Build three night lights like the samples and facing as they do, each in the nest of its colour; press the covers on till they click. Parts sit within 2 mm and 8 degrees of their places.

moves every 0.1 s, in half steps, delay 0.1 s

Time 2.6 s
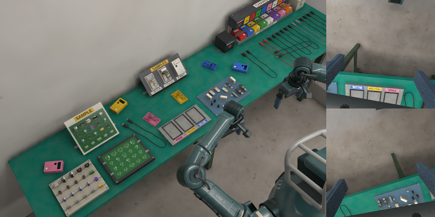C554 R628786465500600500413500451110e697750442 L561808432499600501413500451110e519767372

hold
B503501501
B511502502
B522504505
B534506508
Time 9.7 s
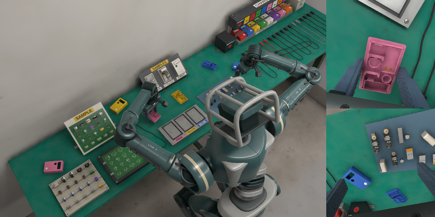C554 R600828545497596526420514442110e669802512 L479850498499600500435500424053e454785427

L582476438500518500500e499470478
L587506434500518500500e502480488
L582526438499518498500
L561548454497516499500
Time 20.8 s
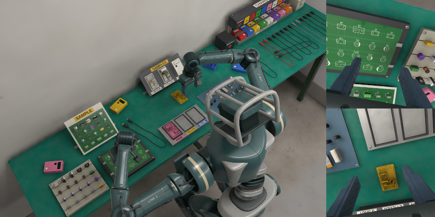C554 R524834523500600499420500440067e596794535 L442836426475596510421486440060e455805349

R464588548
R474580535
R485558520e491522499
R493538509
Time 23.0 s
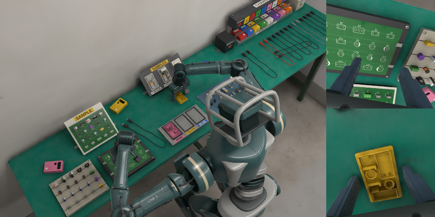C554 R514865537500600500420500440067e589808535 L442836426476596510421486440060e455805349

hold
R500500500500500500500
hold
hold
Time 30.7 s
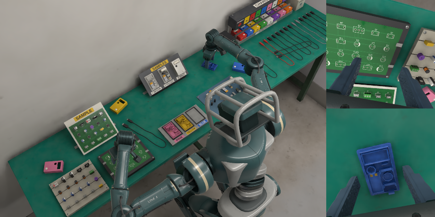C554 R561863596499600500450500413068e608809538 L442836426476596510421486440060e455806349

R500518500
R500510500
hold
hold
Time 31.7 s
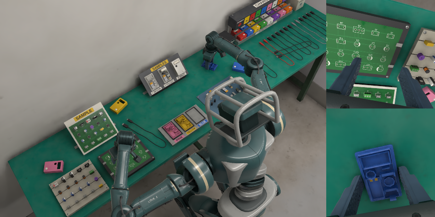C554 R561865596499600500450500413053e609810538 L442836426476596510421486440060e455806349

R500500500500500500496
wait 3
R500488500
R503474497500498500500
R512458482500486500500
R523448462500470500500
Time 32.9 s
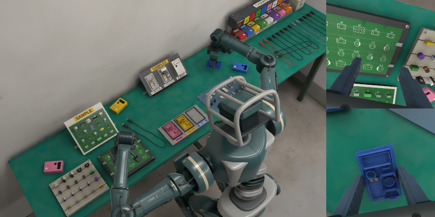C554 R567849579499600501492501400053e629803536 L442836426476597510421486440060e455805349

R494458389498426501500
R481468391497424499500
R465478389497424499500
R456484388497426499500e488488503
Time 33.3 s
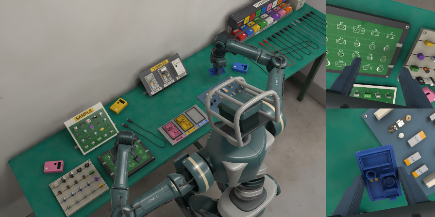C554 R564842556500600501544501410053e635802534 L442836426476596510421486440060e455805349

R449490391498430501500
R444494396498430501500
R443500403497428499500
R446502410497426499500
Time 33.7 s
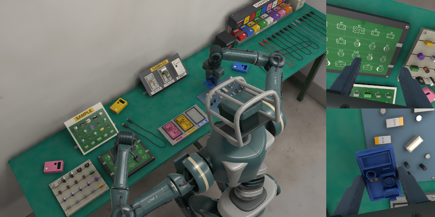C554 R553840534500600501582500443053e627800536 L442836426475596510421486440060e455805349

R450506419498426501500
R454508424499424503500e446498506
R457512431500424500500e448498505
R462514438500426500500e449500502
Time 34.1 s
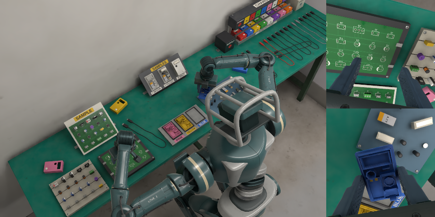C554 R545842520500600501599500487053e615800537 L442836426475596510421486440060e455805349

R463520440498430501500
R464528442498436501500
R465542445500440500500
R471554454500446500500
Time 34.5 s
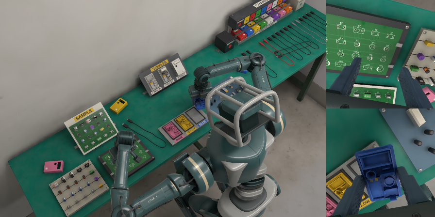C554 R537846507500600500593500536053e604803537 L442836426476596510421486440060e455805349

R483548470500458500500
R493534488498472501500
R498518496
hold
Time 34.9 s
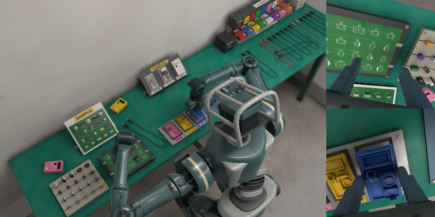C554 R534856502499600500580501560053e600807537 L442836426475596510421486440060e455805349

R500500500503500501500
hold
R500500500500500500500
hold
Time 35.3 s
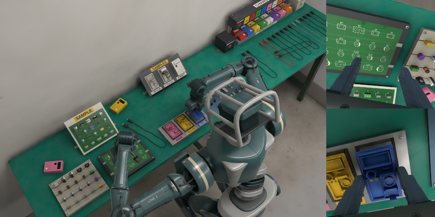C554 R534856502499600501580500560053e600807537 L442836426476596510421486440060e455805349

R500506500
R500512500
R502520499
R502522499499500503500
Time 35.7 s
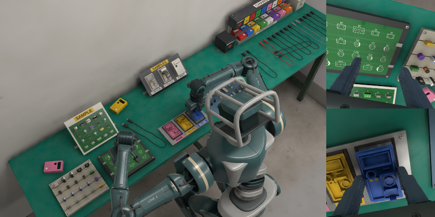C554 R534858502499600500580500560053e601809537 L442836426476596510421486440060e455805349

R500520500
R500516500
R500510500
hold
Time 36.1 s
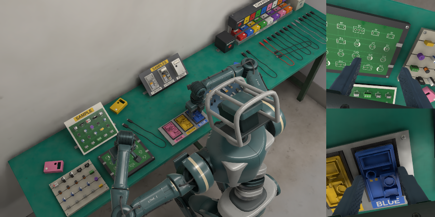C554 R534861502498600500580502560053e601811537 L442836426476596510421486440060e455805349

hold
hold
R500500500500500500510
R500500500500500500507
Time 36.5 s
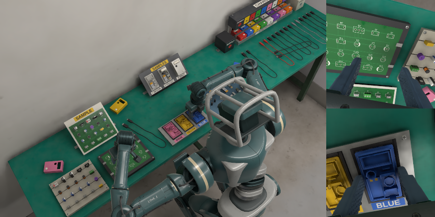C554 R534862502498600500580502560058e601811537 L442836426476596510421486440060e455805349

hold
hold
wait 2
R500490500
R500478500
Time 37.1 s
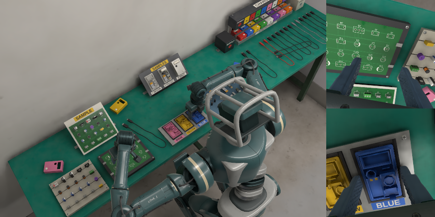C554 R534861502498600500580502560060e601810537 L442836426476596510421486440060e455805349

R498458501e499474503
R498442501e498464501 Le500498500
R500432500
R500436500
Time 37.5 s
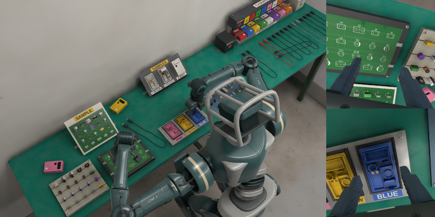C554 R534850502498600500580502560060e601804537 L442836426476596510421486440060e455805349

R500452500
R500470500
R500486500
hold
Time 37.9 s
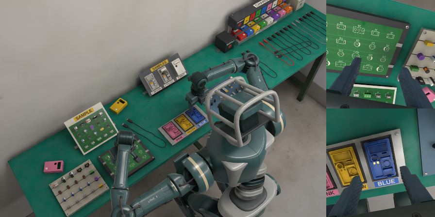C554 R534843502498600500580502560060e601801537 L442836426476596510421486440060e455805349

hold
hold
B497502500
B491508500
B483516500
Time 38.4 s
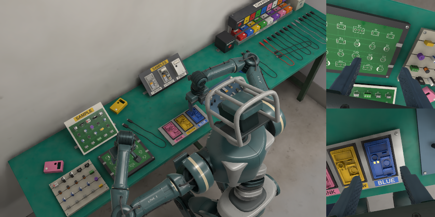C554 R534843501498600500580502560060e600801535 L442836425475596509421486440060e455805347

B476524499
B471529499
B469531499
B470529500
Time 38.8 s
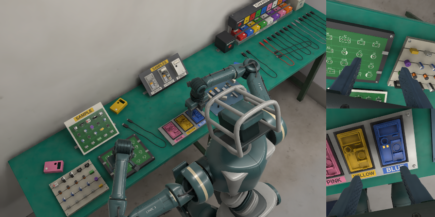C554 R532843485498600500580502560060e599801519 L440836409476596510421486440060e452805332

B475524500
B483517500
B492508499
hold
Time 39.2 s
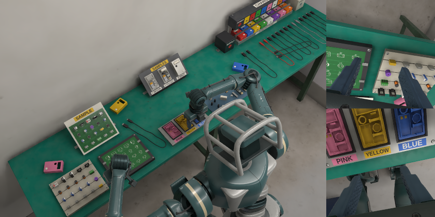C554 R530843473498600500580501560060e597801508 L438836398476596510421486440060e451805321

hold
hold
hold
hold
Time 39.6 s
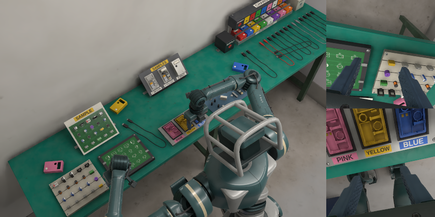C554 R531843474498600500580502559060e597801509 L439836399476596510421486440060e451805322

hold
R508502508497510499462
R518504516493524499500
R532506530488544498500
R543506540484558498500
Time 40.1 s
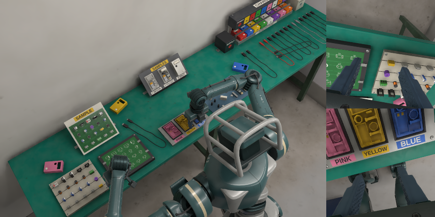C554 R534843477498600496589503545039e603802509 L439836398476596510421486440060e451805321

R550508546482568499500
R553510547481572497500
R553510547481572497500
R550510550481572497500e585508485
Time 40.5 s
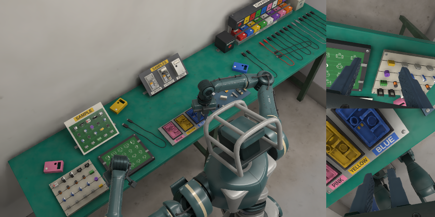C554 R544845486495599485600505502022e621806509 L439836398476596510421486440060e451805321

R550508550482570499500e581506480
R550508550483570501500e585506474
R548510551485570506500e591508467
R545510555488570512500e591506459
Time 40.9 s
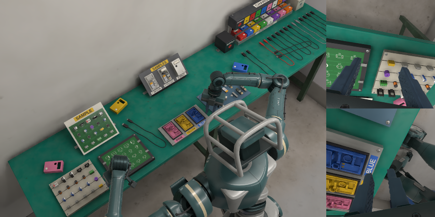C554 R554847496485596477588503453022e639807503 L439836398476596510421486440060e451805321

R542512552489570516500
R540512548489570516500
R537510545489570516500
R534512544489568516500
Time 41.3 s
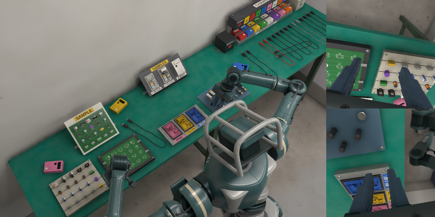C554 R563849507463591482553504415022e656808493 L439836398476596510421486440060e451805321

R535518546492556512500
R539524544492540508500
R529526533495528504500
R515522520497520503500
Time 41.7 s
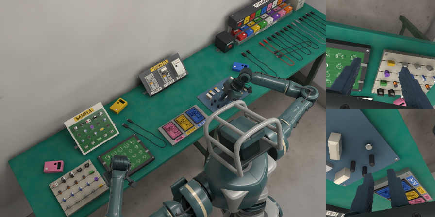C554 R571853517451587493517501401022e664808486 L439836398476596510421486440060e451805321

R505512507499510503500
hold
R500500500
hold
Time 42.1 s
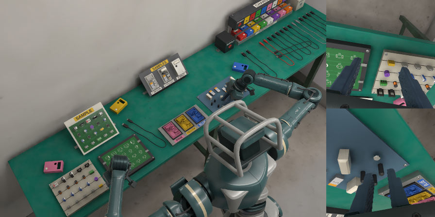C554 R571855518449586494512501401022e665808485 L439836398476596510421486440060e451805321

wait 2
R500506500
R500510500
R501518502500502500500
R501522502
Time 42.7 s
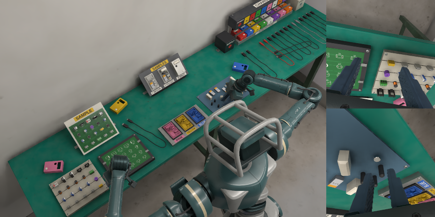C554 R571856518449586495512501401022e665808485 L439836398476596510421486440060e451805321

R503524501
R502520499
R500518500
R500514500
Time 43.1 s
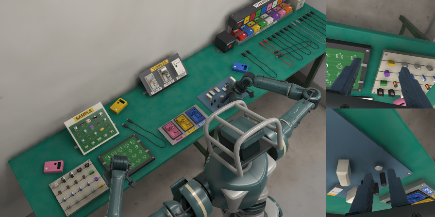C554 R572861518449586495511501401022e665809485 L439836398476596510421486440060e451805321

R500510500
hold
hold
hold
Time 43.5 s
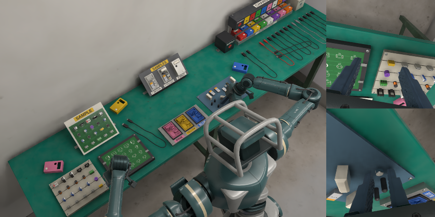C554 R572863518449586495511501401022e665809485 L439836398476596510421486440060e451805321

R500498500500500500487
hold
hold
hold
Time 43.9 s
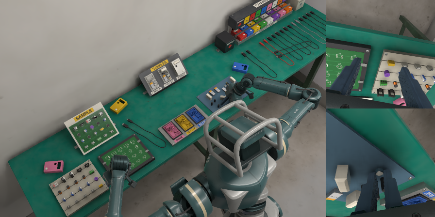C554 R572863518449586495511501401011e665809485 L439836398476596510421486440060e451805321

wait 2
R500488500
R500476500
R498458501500502500500
R493448499
R474450485500508500500
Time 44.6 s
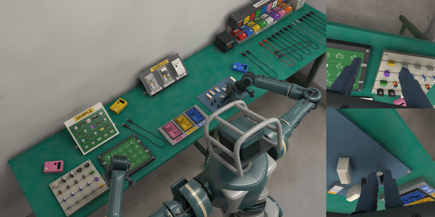C554 R571855518449586495510501401011e665808485 L439836398476596510421486440060e451805321

R448462470500514500500
R423476457500530500500
R407484451500544500500e443502551
R400490445500552500500e424498561
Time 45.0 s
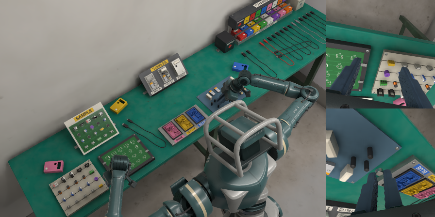C554 R559849512449586503495501400011e658809492 L439836398476596510421486440060e451805321

R400494445500550500500
R400498445500546500500
R397498444500546500500
R399502443501546502500
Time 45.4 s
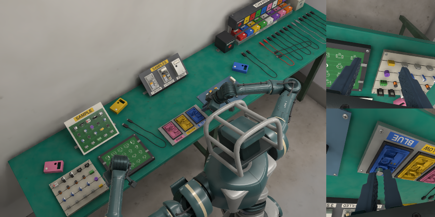C554 R539848500454586520462501407011e633809505 L439836398475596510421486440060e451805321

R401504442501548502500e334494535
R404508444499552503500e327492514
R406510445501554502500
R415518450500542500500
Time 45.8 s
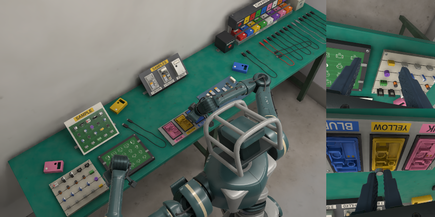C554 R516850487464586537429500430011e597808509 L439836398475596510421486440060e451805321

R432520458500524500500
R456524473499512503500
R478522485499506503500
R491514495500504500500
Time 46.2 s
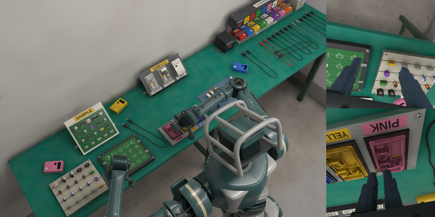C554 R505854481469586540420500440011e581811505 L439836398476596510421486440060e451805321

hold
hold
hold
R501504497498500501500
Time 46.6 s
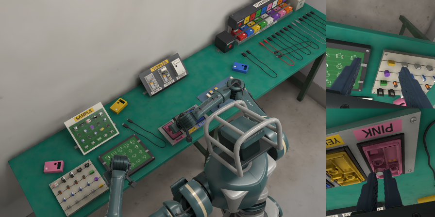C554 R505855480470586541420500440011e581811505 L439836398476596510421486440060e451805321

R501508497496500502500
R502512499
R500512500
R500512500
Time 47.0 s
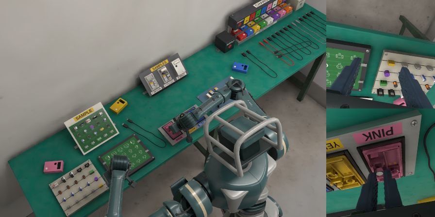C554 R505857480469587539420499440011e581813505 L439836398476596510421486440060e451805321

R500510500
R500508500
hold
R500500500
